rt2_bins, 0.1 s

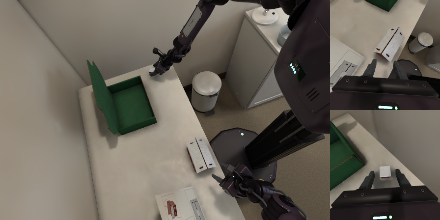R 503 -537 46, 59 -31 -74, -47 -88 0, 61. L 325 125 153, 33 -48 -81, -83 -56 0, 49. Base. Camera 494 212 994, -1 -44 -90, -98 19 -9

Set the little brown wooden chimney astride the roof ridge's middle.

0 130 127 124 128 128 128 115 128 128 128 128 128 128 142 128 128 128
